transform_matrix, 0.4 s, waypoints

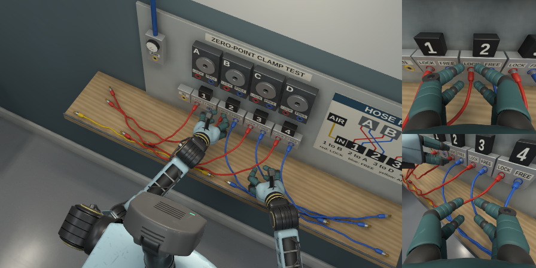R 526 -86 126, 69 54 -48, 62 -79 1, 17, tips 19 -17 131, 19 16 131, -19 17 131, -19 -17 131. L 640 120 145, 92 1 -39, 1 -100 0, 15, tips 19 16 131, 19 -16 131, -19 -17 131, -19 17 131. Base. Camera -239 -220 1559, 48 22 -85, 44 -90 2
right matrix: 0.376 0.619 0.690 0.526 0.302 -0.786 0.540 -0.086 0.876 0.006 -0.482 0.126; gripper: 0.017; thumb: 0.019 -0.017 0.131; index: 0.019 0.016 0.131; middle: -0.019 0.017 0.131; ring: -0.019 -0.017 0.131
left matrix: 0.394 0.012 0.919 0.640 0.004 -1.000 0.011 0.120 0.919 0.000 -0.394 0.145; gripper: 0.015; thumb: 0.019 0.016 0.131; index: 0.019 -0.016 0.131; middle: -0.019 -0.017 0.131; ring: -0.019 0.017 0.131
base: 0.000 0.000 0.000

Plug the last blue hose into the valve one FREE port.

right matrix: 0.267 0.792 0.549 0.462 0.342 -0.610 0.715 -0.099 0.901 -0.003 -0.434 0.077; index: 0.019 0.017 0.131; ring: -0.019 -0.017 0.132
left matrix: 0.403 -0.016 0.915 0.633 -0.008 -1.000 -0.014 0.132 0.915 -0.002 -0.404 0.163; gripper: 0.017; thumb: 0.019 0.017 0.131; middle: -0.019 -0.016 0.131
